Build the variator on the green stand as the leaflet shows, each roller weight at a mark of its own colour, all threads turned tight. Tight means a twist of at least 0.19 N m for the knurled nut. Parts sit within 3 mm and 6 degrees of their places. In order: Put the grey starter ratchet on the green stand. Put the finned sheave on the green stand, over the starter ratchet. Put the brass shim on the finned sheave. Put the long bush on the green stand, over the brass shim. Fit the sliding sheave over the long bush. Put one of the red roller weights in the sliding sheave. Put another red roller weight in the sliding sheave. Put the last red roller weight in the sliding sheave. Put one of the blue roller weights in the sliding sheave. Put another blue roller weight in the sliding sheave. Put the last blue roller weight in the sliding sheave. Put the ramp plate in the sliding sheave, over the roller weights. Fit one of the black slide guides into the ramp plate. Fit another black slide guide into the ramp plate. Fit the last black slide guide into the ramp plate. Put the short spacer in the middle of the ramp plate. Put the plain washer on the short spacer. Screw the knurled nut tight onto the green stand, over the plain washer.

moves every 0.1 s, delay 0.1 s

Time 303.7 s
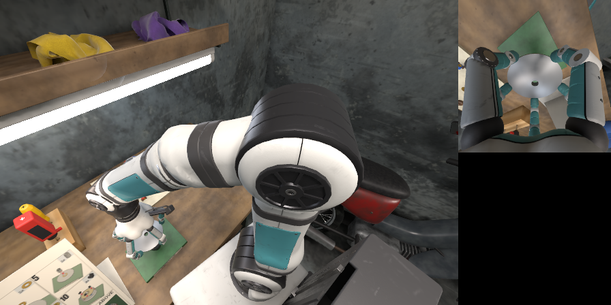C546 R431648309500600500436500423093t500446646i552483646m533545646r467544646l449483646e513528286

R501519500l528512493
R501523500
R501524500
R501523500
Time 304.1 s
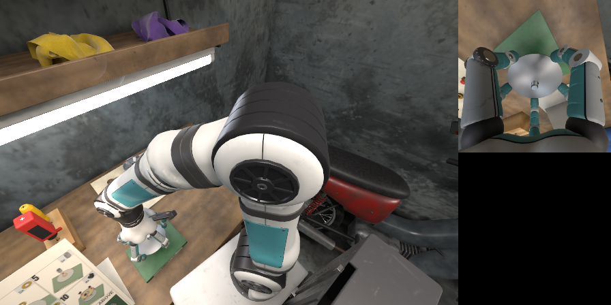C546 R431657309500600500436500423093t500446646i552483646m533545646r468545646l448484646e507529288

R502520500
R502515500
R501507500
hold
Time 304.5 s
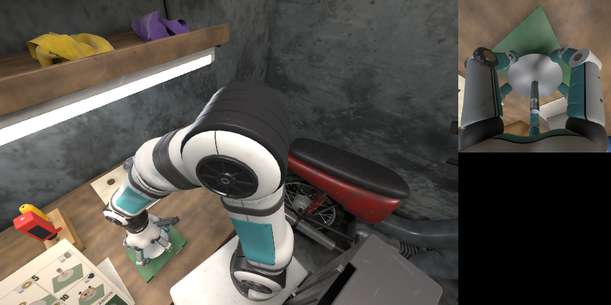C546 R431666309500600500436500423093t500446646i552483646m533545646r468545646l448484646e500530290

hold
R501500500t500518497i477507495m484480495r515479495l523510495
Rt500511500i486505499m487484497r512483497l514507499
Rt500495504i514496504m499499504r501498504l486497504
Rt500476503i545486495m511515504r487517503l455486495
Rt500470500i550484489m516523501r482526500l450483489
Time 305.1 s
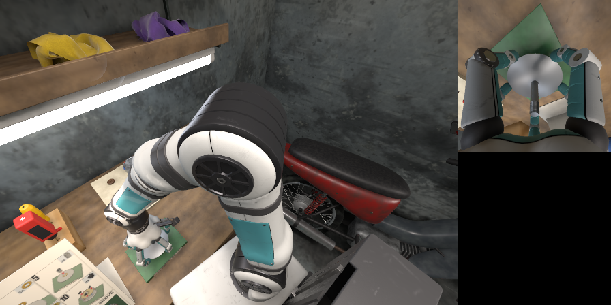C546 R431666309500600500436500423095t500445648i553482647m533545647r467545647l447483648e499530290

Rt500472497i544486482m518526497r484523498l458485484
Ri525492485r490514497l481493489
Rt500496499i514496490r495507498l488496491
Rt500498499i507498494l491497493
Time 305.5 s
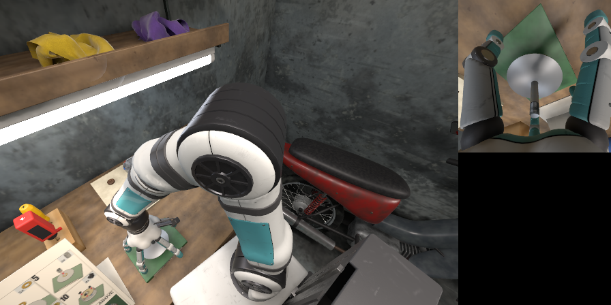C546 R431667309500600500436500423156t500413647i606466635m551570648r450569648l396466636e499530290

Rt500498499
R501498500t500503499m499499500r500499499
R501491500t500509500m497496500r503496500
R501481501t500512500m495493500r505494500
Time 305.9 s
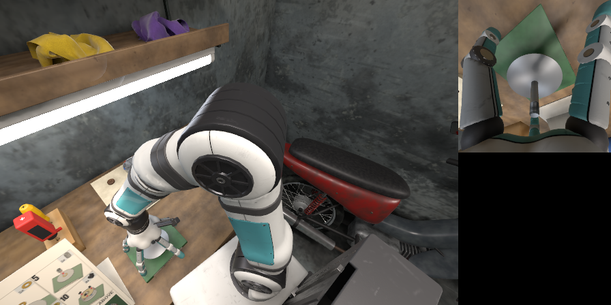C546 R431666309500600500436500423158t500411647i610464632m552572647r448572647l388464630e499530290

R501470501t500511500m494492500r506492500
R500462501t500507500m494491500r506492500
R496461504500498500500t500505500m494491500r506492500
R490468511500496500500t500504500m494491500r506492500
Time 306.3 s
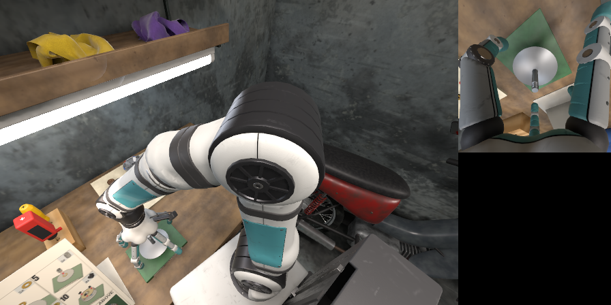C546 R431652310499600500436500423135t500426647i609465633m545562647r455562647l389464631e511529287

R477487524500490499500t500504500m494491500r506492500
R466506536500483499500t500505500m494491500r506492500
R463514543500480500500t500507500m493491500r506491500
R464513545500479501500t500508500m493491500r506491500
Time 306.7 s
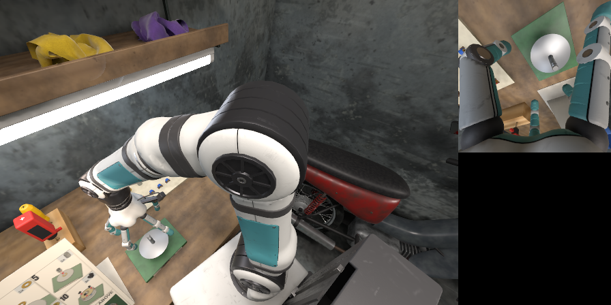C546 R421648319500600500449500414118t500430647i609465633m538553647r461554647l389464631e501530290

R466511546500479501500t500508500m493491500r506491500
R467512547501479501500t500508500m493491500r506491500
R467513546501480501500t500507499m493490499r507491499
R466513545501480501500t500507500m493490495r507490497
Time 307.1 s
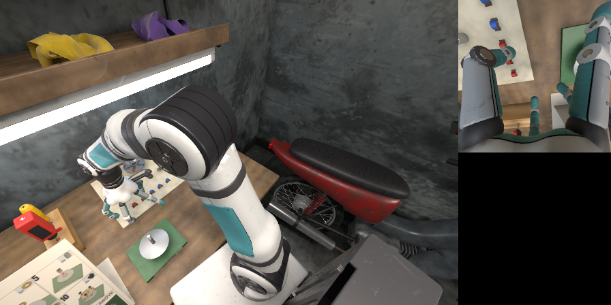C546 R406654339500600499479499402094t500440647i609465633m531542647r468544647l389464631e483537301

R466512546501479501500t500508500m493490491r507490493
R467510545501480501500t500510500m493491488r507491491
R471507539501483501500t500511498m494492490r506492489
R478505530501487501500t500512494m494492494r506492492
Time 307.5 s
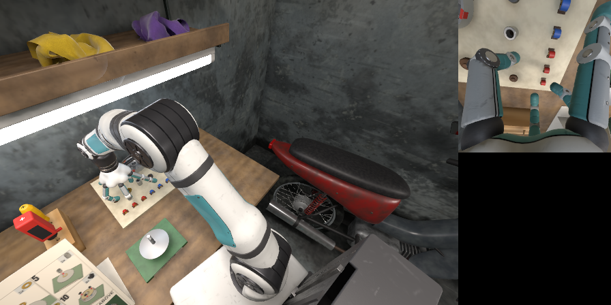C546 R390659359500600499510499400067t500450647i609465633m521530639r477532641l389464631e468549314

R489502516501493501500t500511490m498497497r503496495
R498500505t500511488m498497499r503496498
Rt500510491r502497499
R501498500t500508497r501498499
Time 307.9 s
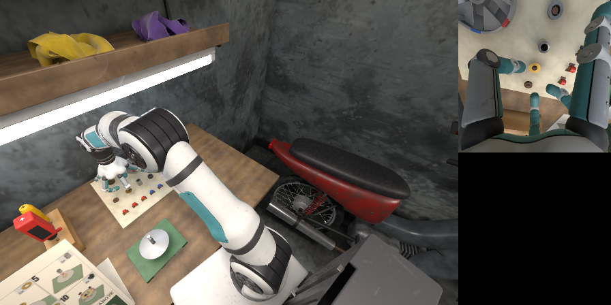C546 R384661367500600499522499402047t500465637i609465633m517523632r482525633l389464631e463555318

Rt500503501i502499498m497495497r503495497l501500500
Rt500497501i504499496m500499500r501499500l499499498
R501499500500499500500t500499499l498499498
Rt500502498
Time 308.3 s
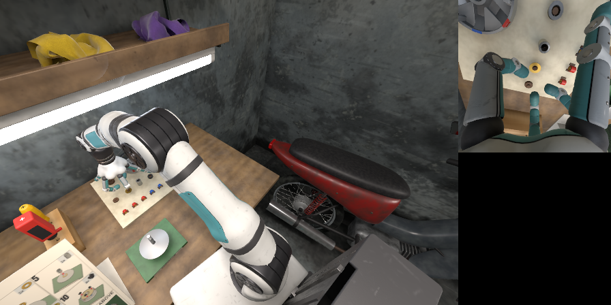C546 R384661368500600500522500402038t500470634i609465633m515520631r485521631l391464633e463555318

Rt500504499
hold
hold
hold
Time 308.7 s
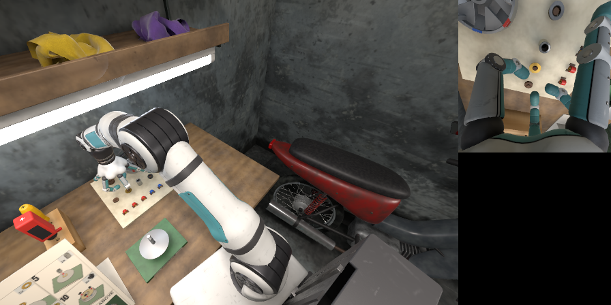C546 R384661368500600500523500403037t500473633i609465633m516521632r484522632l388463630e463555318

hold
hold
R502498499
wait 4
R501499500
hold
hold
R501510499
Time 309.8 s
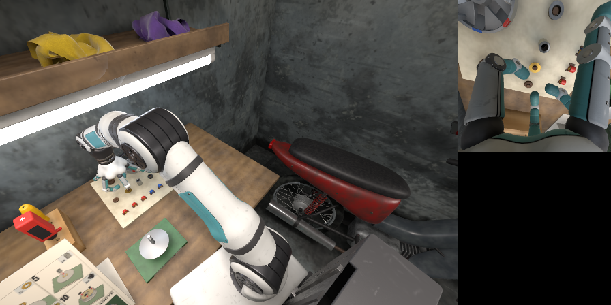C546 R384661368500600500523500403037t500473633i609465633m516521632r484522632l388463630e463555318

R501521499
R502525499
R502524500
R502520500
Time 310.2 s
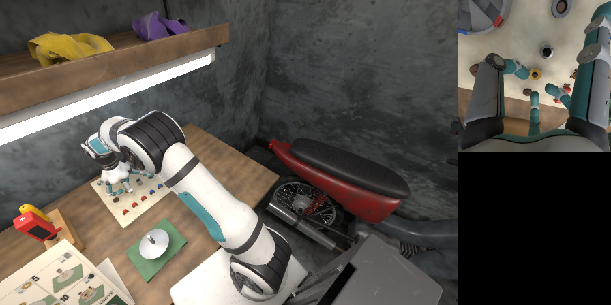C546 R384670367500600500523500403037t500473633i609465633m516521632r484522632l388463630e461558320

R502515499
R501507499
hold
hold
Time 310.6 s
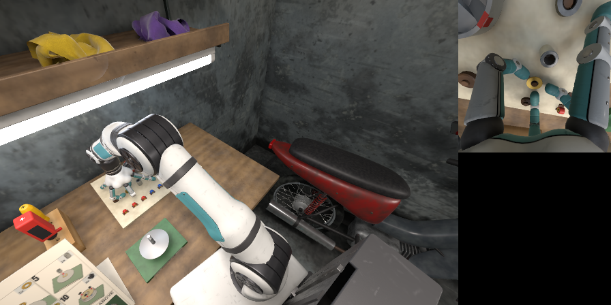C546 R384675367500600500523500403037t500473633i609465633m516521632r484522632l388463630e459560321

Rt500502500m499499500r501499500
Rt500505500m497497500r503496500
hold
Rt500505500m497496500r503496500
Rt500505500m497496500r503496500
Rm497496500r503496500
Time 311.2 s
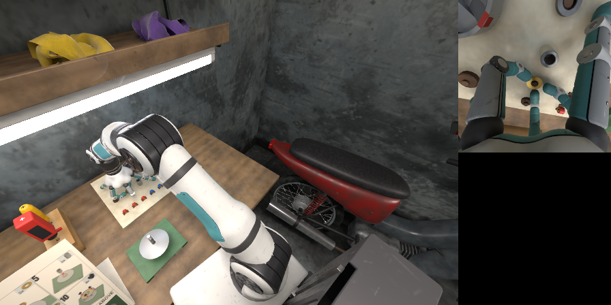C546 R384675367500600500523500403027t500479633i609465633m513518632r487518632l388463630e459560321

Rt500505500m497496500r503496500
Rt500500499m500499500r500499500
Rt500502498i503499497m499499498r501498498l500501500
Rt500503497i499500500m498498497r502497497l503501503
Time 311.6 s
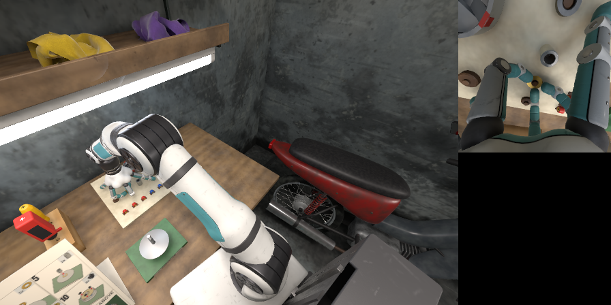C546 R384675367500600500523500403022t500481633i609465633m511516633r489515633l388463630e459560321

Ri497501503r502498498l506502505
Ri496501503l506502505
Ri497501502l505502504
Ri497501502l506502504
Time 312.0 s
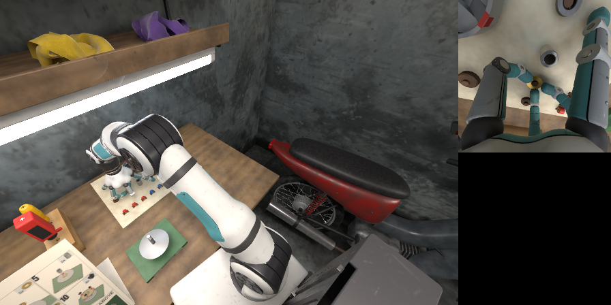C546 R384675367500600500523500403022t500481632i605466636m511516632r489515632l394466635e459560321

Ri495501503l506502504
Ri494502504l506502504
R502496500l506502504
R502492500i495502503
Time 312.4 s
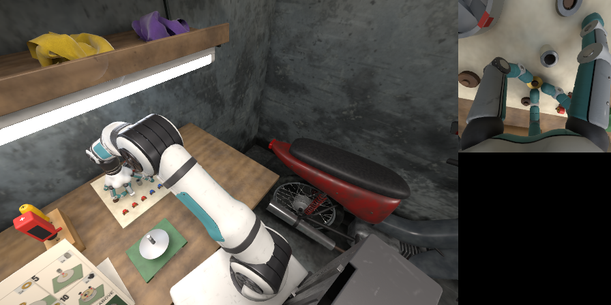C546 R384675367500600500523500403022t500481632i599468640m511516632r489515632l401468640e459560321

R502488499t500502499m499498499l503501501
R504486496i499500500l500500499
R513483487500501500500i502499499l498499498
R524482476500502500500i503499498l497499498
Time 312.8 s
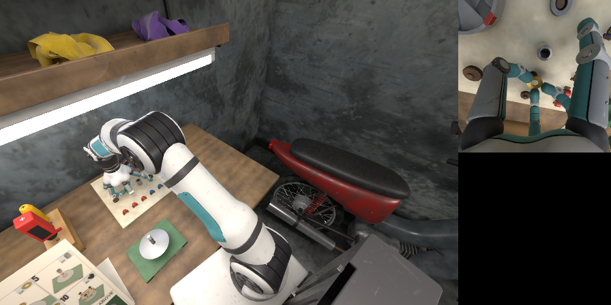C546 R385670366500600500522500403022t500481633i596469642m512516632r489515632l404469641e460558319

R531481466
R535481461500501500500
R536480460500502500500m498498499
R535480460t500503498i498500501l501500501
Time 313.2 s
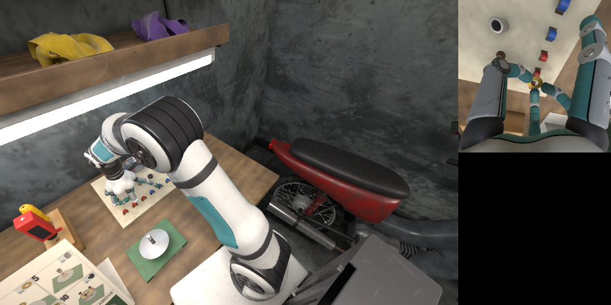C546 R399662351499600501520501402022t500481633i599468640m512516632r489515632l402468640e472545310

R535480459499502499500i497501502l502501502
R535481459499502499500i496501502l503501502
R534482458i497501502l504501502
R534484457499502500500i497501501m498497498
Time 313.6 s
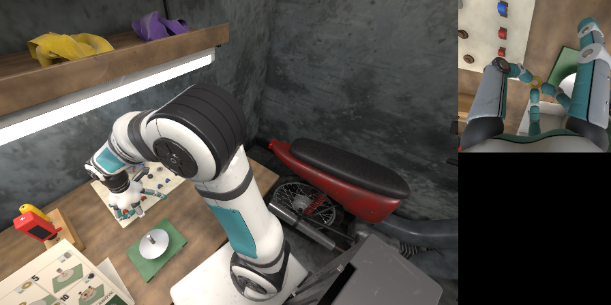C546 R414654333499600501517501401022t500481633i596469642m512516632r489515632l404469642e488534298

R534485457
R532487458499501499500
R526495464499501499500
R519502474
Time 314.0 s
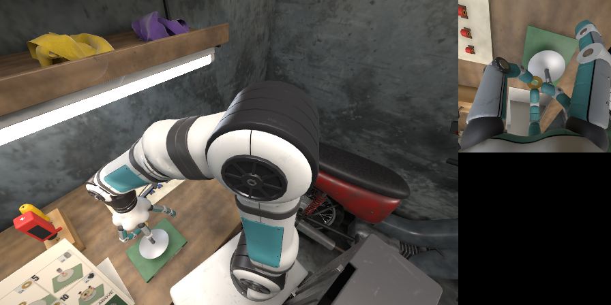C546 R427649314499600500515501401021t500482632i593470643m512516632r489515632l407470643e506529288

R510502487
R503500496i501500500m498498498
Rt500502499i503499499l498499499
Ri504499498l496499498
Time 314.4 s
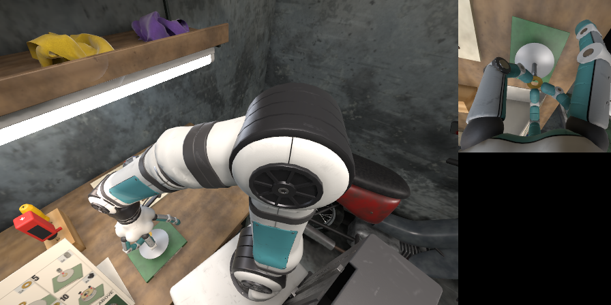C546 R431650309500600500515500401021t500482632i594470642m511516632r489515632l407470643e512529286

Ri504499498m499498499l495499498
Rl496499498
hold
hold
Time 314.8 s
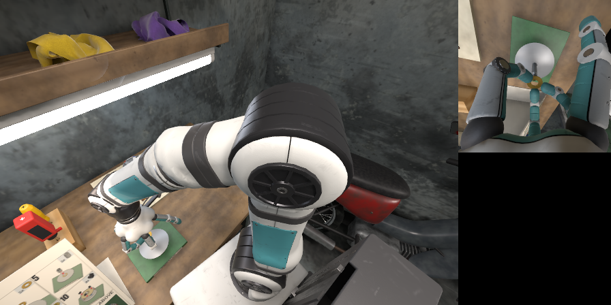C546 R431649309500600500515500401021t500481633i598468640m512515632r489515632l401468640e512529286

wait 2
R502503501i501499499r501499499
R502507501
R501509501
R501510500
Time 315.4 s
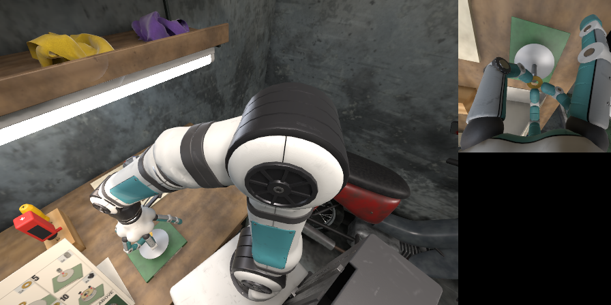C546 R431651309500600500515500401021t500481633i599468640m512515632r489515632l401468640e511529287

R501514500
R501519500
R501521500
R502521500
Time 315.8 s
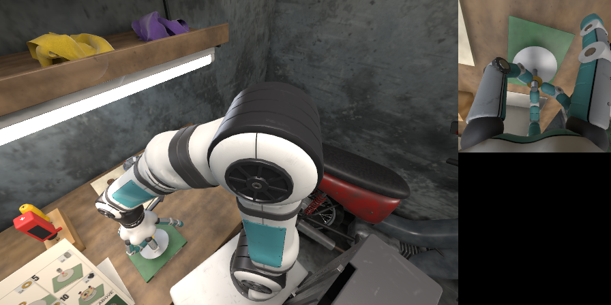C546 R431659309500600500515500401021t500481633i599467639m512515632r489515632l401468640e504529288

R502517501i499501501m498498498l501500500
R501512500t500503498i498501502r502498499l502500501
R502505500i497501502m498497498l503501501
Ri497501502m498498498l502501501
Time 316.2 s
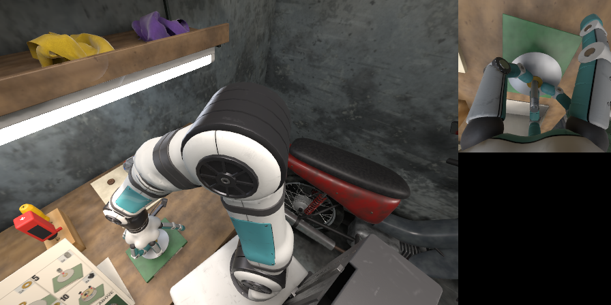C546 R431666309500600499515499401021t500481633i599468640m511516632r489515632l402468640e500530290

hold
R501500500m498497498
Rt500502499m499498499l501500501
Rt500501500m500499500r501499500l501500500
Rt500499500i501500500m500501500r499500500l500500499
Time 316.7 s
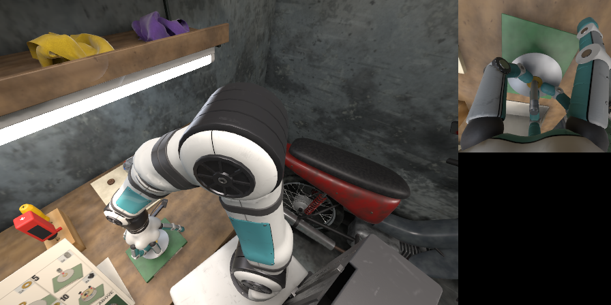C546 R431666309500600500515500401021t500482632i596469642m511516632r489515633l404469641e500530290

Rr499501500l499500500
Rt500498500m501501500l499500500
Rt500498500m501502500r499502500
Rt500496500m503503500r498504500
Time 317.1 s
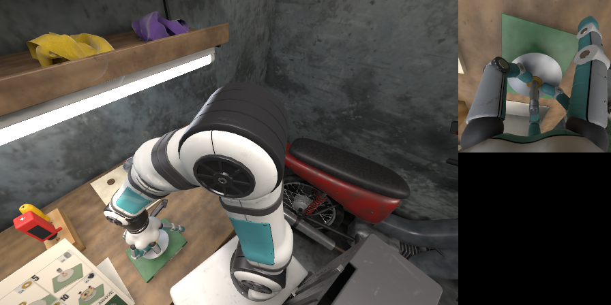C546 R431666309500600500515500401023t500481632i597469642m512516632r488516632l404469641e500530290

Rt500492500i505498496m504505500r496506500l495498497
Ri509497494l489496493
Rt500497500i510497493m502502500r498503500l488496491
R501497500i510497492l489497492
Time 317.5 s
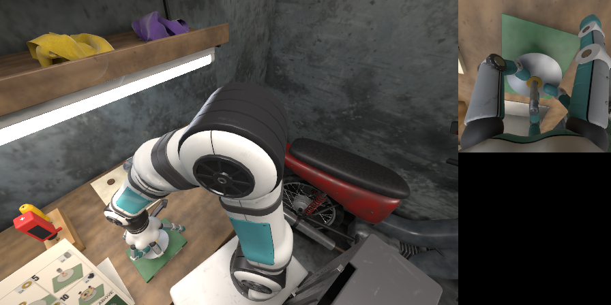C546 R431666309500600500515500401035t500474632i601467639m515520632r485520632l399467639e500530290

R501490500l495499496
R501482501
R501471501i504499496l496498496
R500464502500501500500i504499497
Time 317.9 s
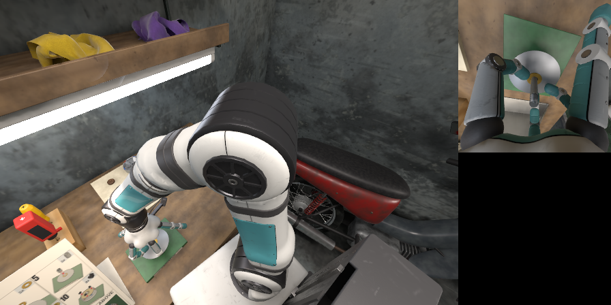C546 R431662309500600500515500401036t500474632i608465634m515521632r484521632l391465632e503529289

R495467513l497499497
R487476528500501500500l497499497
R480490540500502500500i503499497
R475502548500503499500
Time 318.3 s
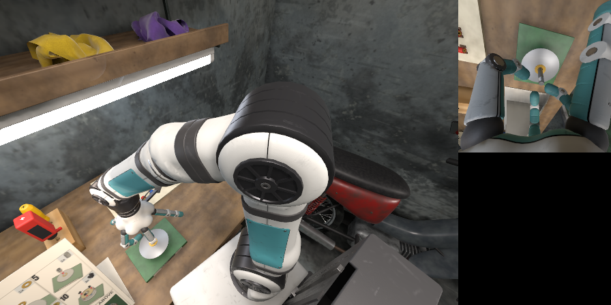C546 R428648315499600500513500401036t500474632i611464631m516521632r484521632l389464631e508529288

R473509551500503499500i502499498
R473512550501502500500
R474514548501502501500
R474514548501503501500
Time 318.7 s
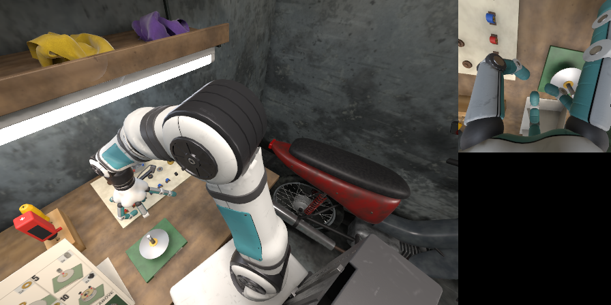C546 R416651337501600499509499400036t500474632i613464629m516521632r484521632l389464631e492533298

R473514548501503501500
R473514548501503501500
R473512549501503501500
R473510548501503501500
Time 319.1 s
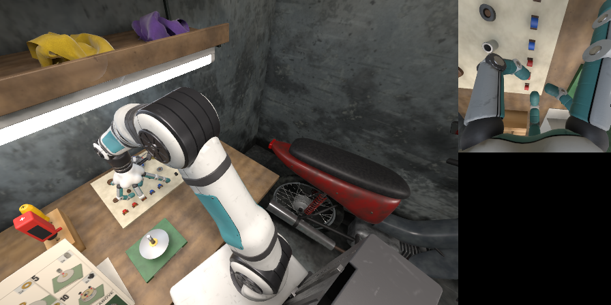C546 R404658358500600499505499400036t500474632i613463629m516521632r484521632l389464631e477542311

R477508541
R482505531501501500500
R491502517
R498500505501501501500
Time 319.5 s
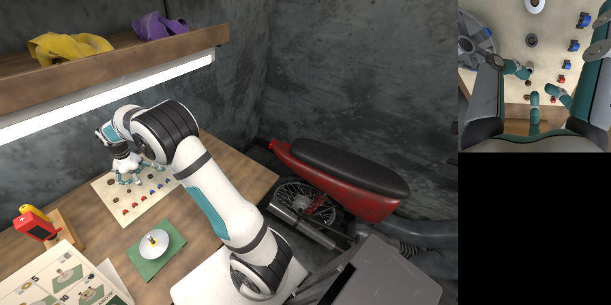C546 R394662376501600499502499400036t500474632i613463629m516521632r484521632l389464631e467554322

hold
hold
hold
hold
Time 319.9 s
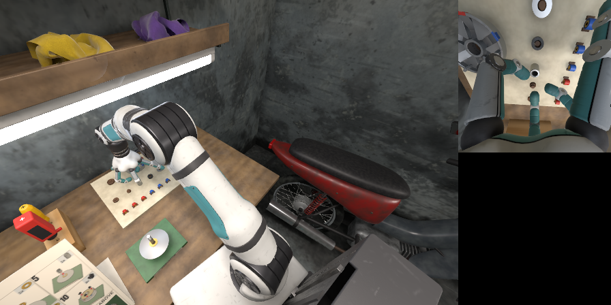C546 R393662378500600500501500400036t500474632i613463629m516521632r484521632l389464631e466554322

hold
R501507499
R501515499
R501518500
R501516500
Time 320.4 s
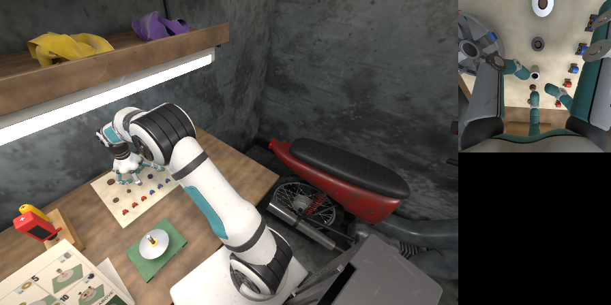C546 R393666377500600500501500400036t500474632i613463629m516521632r484521632l389464631e465556323

R502514499
R502510499
R501504500
hold
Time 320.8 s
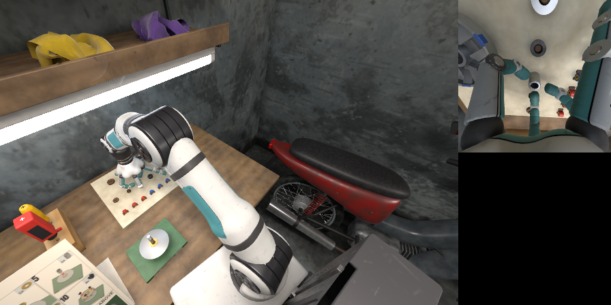C546 R393672377500600500501500400036t500474632i613463629m516521632r484521632l389464631e464558324

hold
Rt500501500m499499500r501499500l498499498
Rt500505500m497496500r503496500
Rt500508500m495493500r505493500
Rt500510500m494492500r506491500l499500499
Rt500506500m497496500r503495500
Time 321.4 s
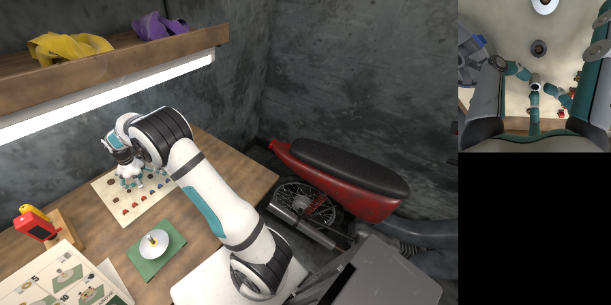C546 R393673377500600500501500400028t500478632i613463629m513518633r487518633l388463629e463558324

Rt500502499i498500501m498498499r502498499l501500501
Rt500503497i496501504m497496497r502497497l503501502
Rt500506495i494502505m495494495r504495495l505502505
Ri494502505m496495495l506502505
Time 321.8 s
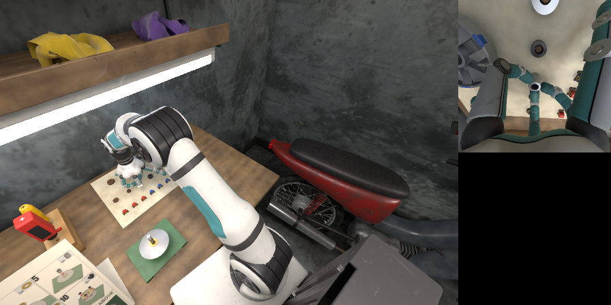C546 R393673377500600500501500400018t500483632i611464630m510514632r490514632l389464631e463558324

Rt500507496i493503506m496495496r504495496l506502505
Ri495502504l506502505
Ri497501502l506502505
Rt500506496l506502504
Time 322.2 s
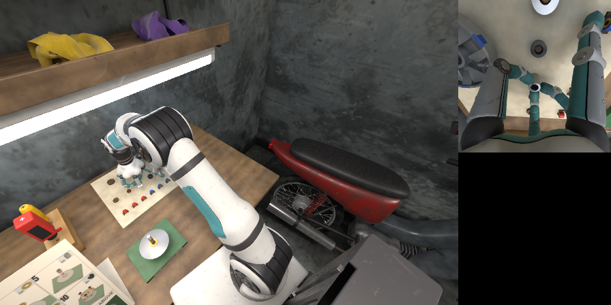C546 R393673377500600500501500400016t500484631i601467639m509513632r490513631l396466637e463558324

R501498500l503501502
R501492500
R502485499i503499498l503501501
R505480494
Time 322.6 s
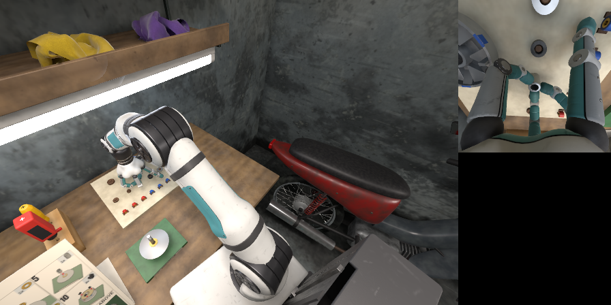C546 R393672377500600500501500400016t500484631i596469642m510513632r490513631l401468640e464558324

R509479487
R517482473500501500500l505502503
R524487461m496494496l506502503
R527487455500501500500
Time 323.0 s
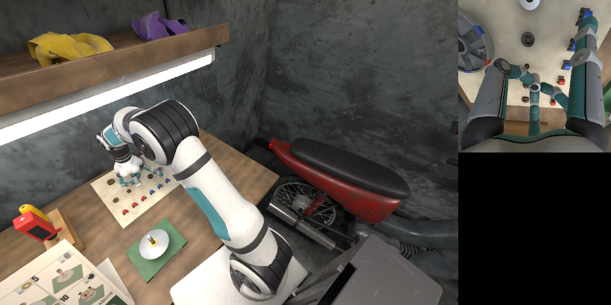C546 R397664371500600500500500400016t500484631i598468641m510513632r490513631l405469642e469550319

R527486454499502500500
R527483455
R526482455499502499500
R526483454
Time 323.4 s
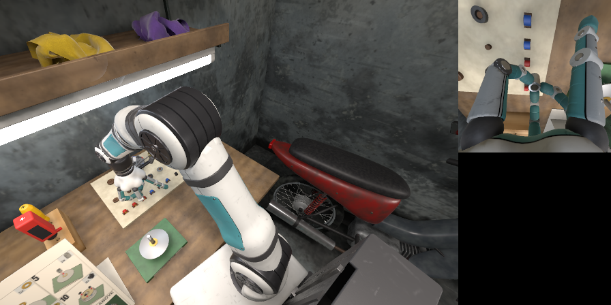C546 R408658351499600500498500400016t500484631i598468641m510513632r490513631l410471645e481539306

R526485454500501500500
R527485454500502500500
R527485454499502499500
R526484455
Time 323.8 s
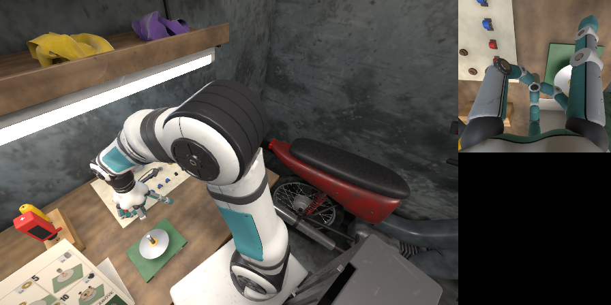C546 R419651331499600501495501400016t500484631i598468641m510513632r490513631l410471645e496531294

R524483457499501500500
R520489464499502500500
R515497474
R508500487
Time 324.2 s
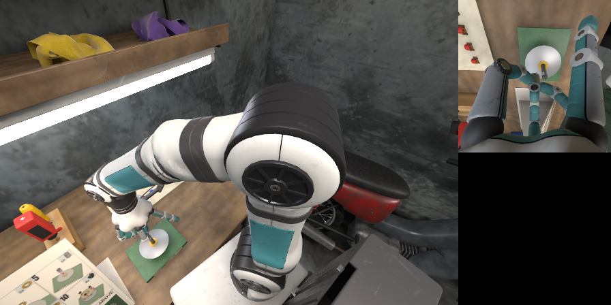C546 R429645313499600501493501400016t500484631i598468641m510513632r490513631l410471645e512529286

hold
hold
hold
hold
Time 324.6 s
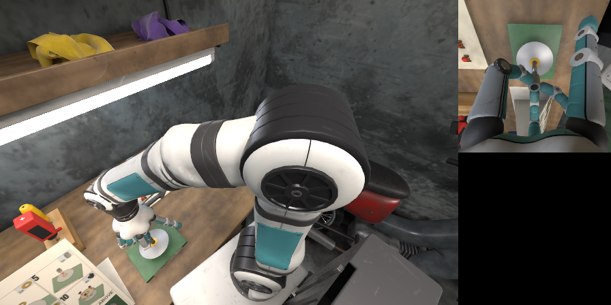C546 R431646309500600500493500400016t500484631i598468641m510513632r490513631l410471645e514528285

hold
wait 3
R502503501
R503508501
R503513501
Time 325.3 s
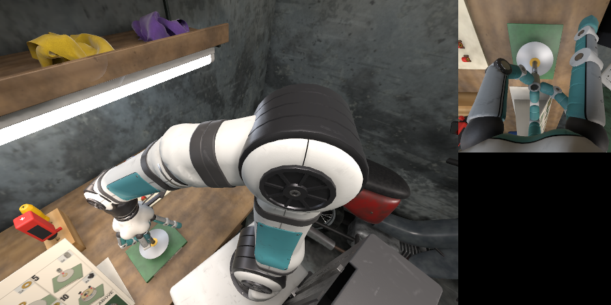C546 R431646309500600500493500400016t500484631i598468641m510513632r490513631l410471645e514528286

R502517501
R501521500
R501523500
R502521501
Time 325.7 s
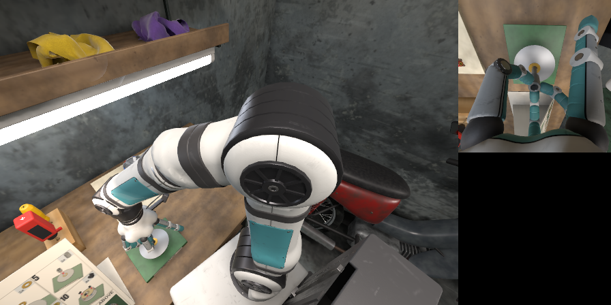C546 R431654309500600500493500400016t500484631i598468641m509513632r490513632l410471645e509529287

R502516501
R502508500
R502502500
hold
